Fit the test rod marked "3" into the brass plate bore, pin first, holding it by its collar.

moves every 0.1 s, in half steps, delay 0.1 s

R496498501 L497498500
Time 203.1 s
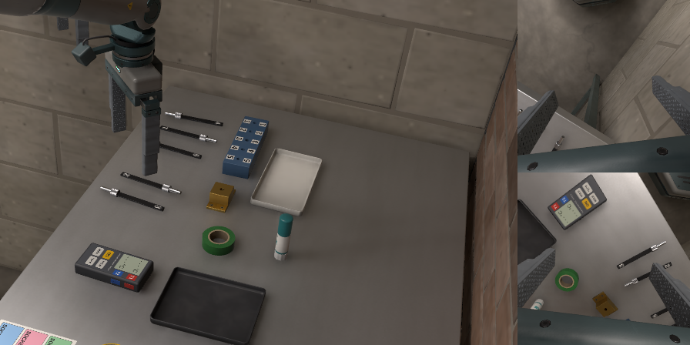C537 R461684502500600500450500587128e414581440 L410694619500600500450500587128e366562653

R496498501502500499500
R496502501504498499500
R497506500508496497500
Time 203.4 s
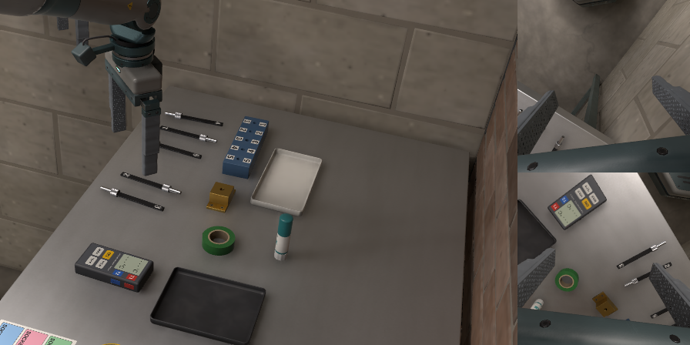C537 R461684502500600500450500587128e414582439 L410694618500600500450500587128e366562653

R497512500512492496500
R497520500520488493500
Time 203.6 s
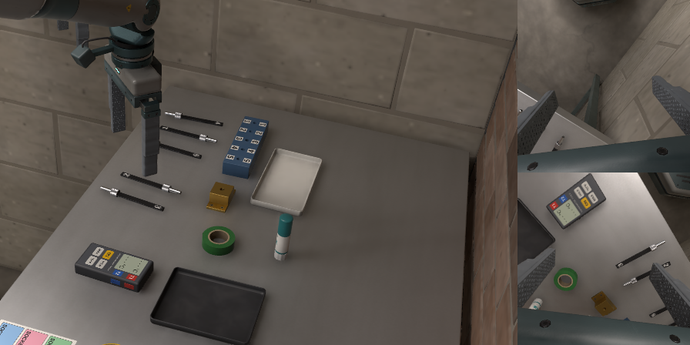C537 R461684502500600502449499586128e413583438 L410694618500600500450500587128e366562653

R497526502526484491500
R496530501529482489500
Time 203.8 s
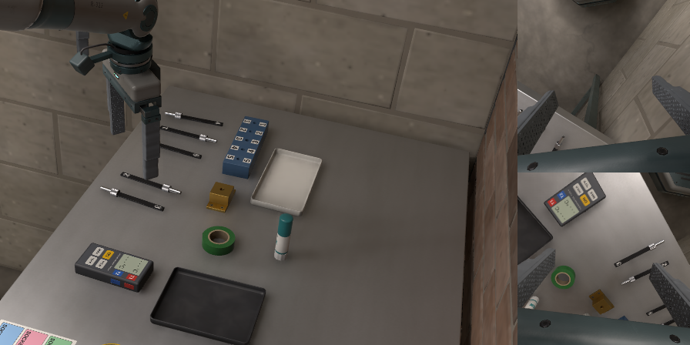C537 R461686502502600506447496585128e412587435 L410694618500600500450500587128e366562653

R495532506527480490500e458604441
R492532513525478490500e475516476
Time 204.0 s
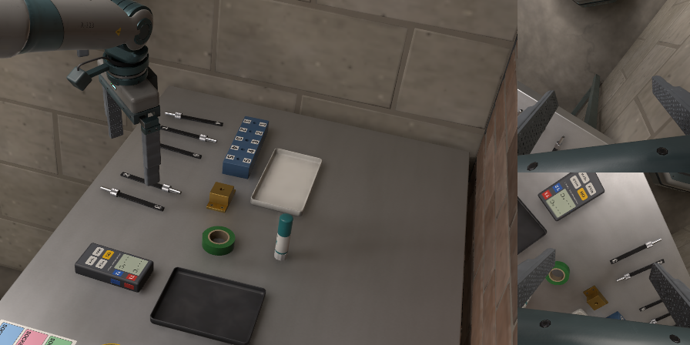C537 R461689502504599516442489581128e406601426 L410694618500600500450500587128e366562653

R494532509524478488500e483456497
R495532506526474484500e483456497
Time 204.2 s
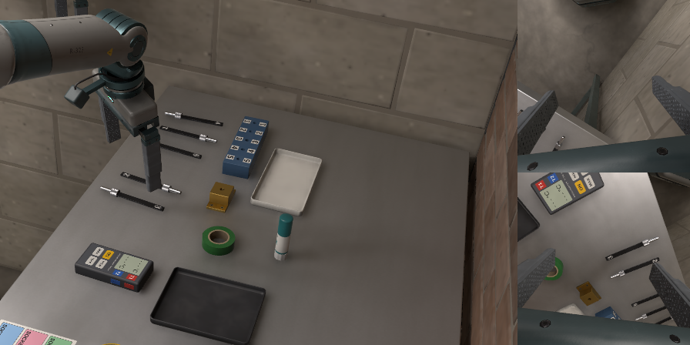C537 R460692503505597524436485576128e405599425 L410694618500600500450500587128e366562653

R495534506526470481500 L496500505
R493536510527466479500
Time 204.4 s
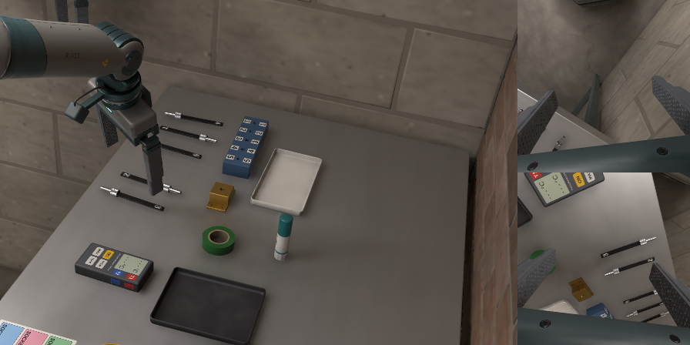C537 R460695504507595531431483570128e402596424 L410694619500600500450500587128e366562653

R491536511521464478500
R489534515518462477500
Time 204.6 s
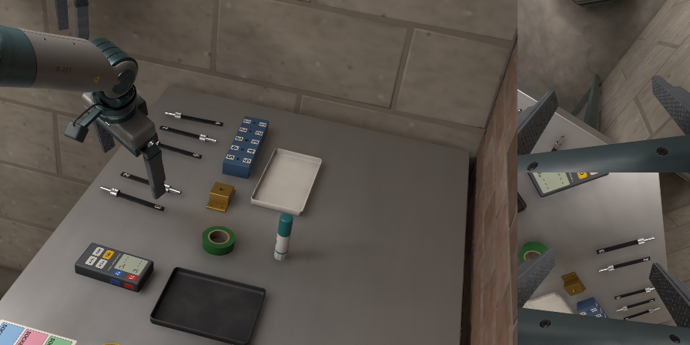C537 R460697505509593537425482564128e401597424 L410694619500600500450500587128e366562653

R489530520514458478500
R489526523509456479500
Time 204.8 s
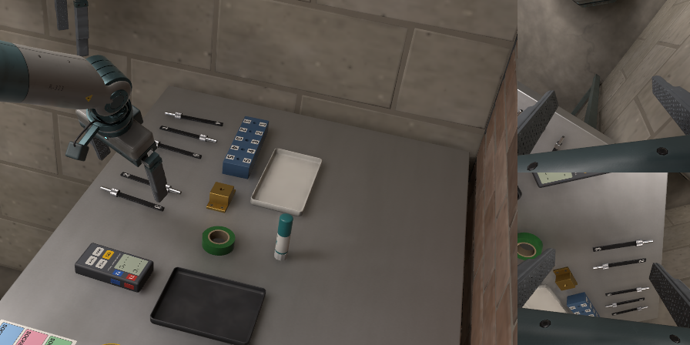C537 R459701506511589544416484552128e400600422 L410694618500600500450500587128e366562653

R487524524505456479500
R486520525501456480500
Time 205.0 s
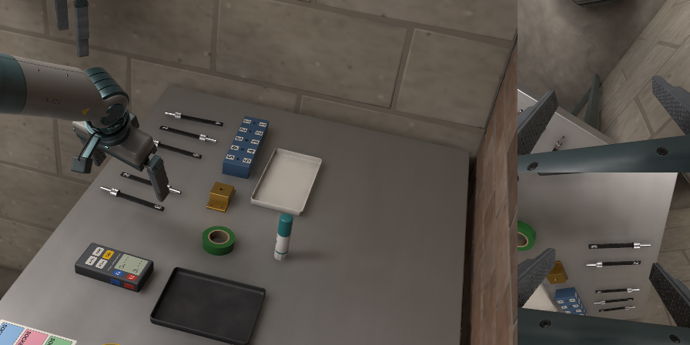C537 R459703507510587547409488541128e400603421 L410694619500600500450500587128e366562653

R486518525498456480500
R486516525496456481500
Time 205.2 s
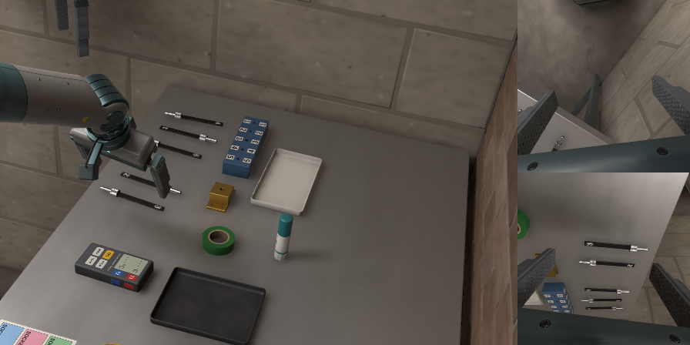C537 R458705509509587549405493529128e400607421 L410694619500600500450500587128e366562653

R486512525493454483500
R487510526491454484500
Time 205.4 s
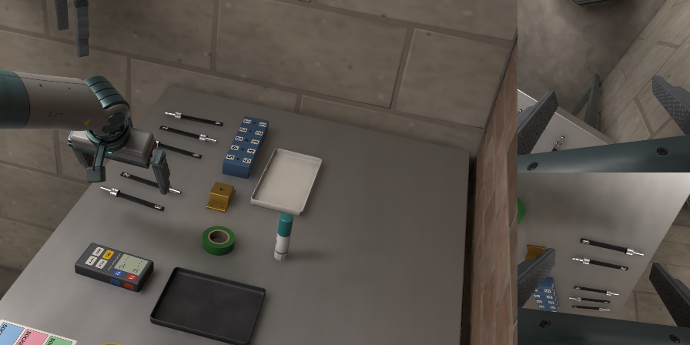C537 R457706511508587549402499517128e401611421 L410694619500600500450500587128e366562653

R485508528490454485500
R485506528490454485500
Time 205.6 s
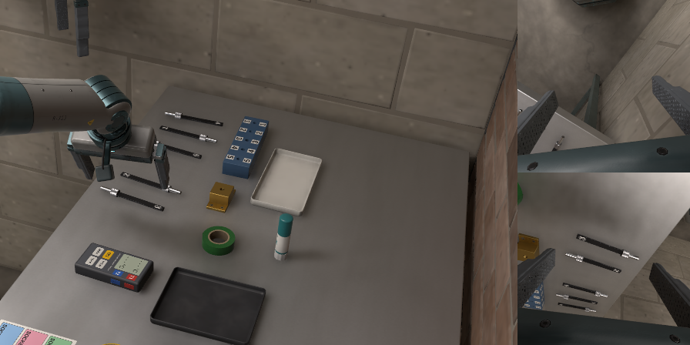C537 R456707513505588547400503504128e402617421 L410694619500600500450500587128e366562653

R485504528489454488500
R485504528487454489500
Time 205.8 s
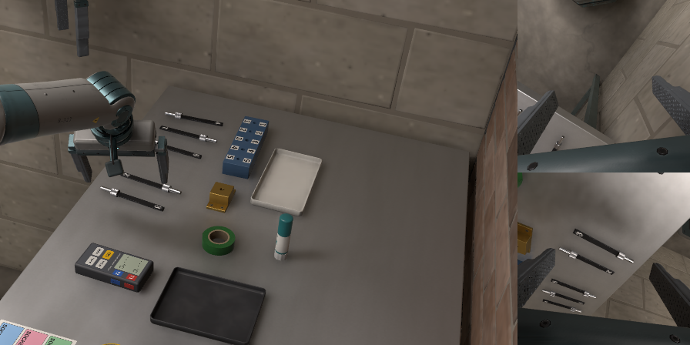C537 R455708516502589545401507491128e402624422 L410694619500600500450500587128e366562653

R487502526487454492487
R485502528488454494500
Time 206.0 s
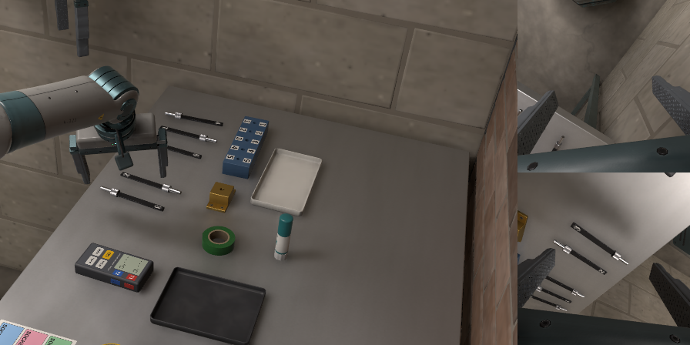C537 R454708517500590543402509482128e403628423 L410694619500600500450500587128e366562653

R485502528489452495487
R485502528488452496500
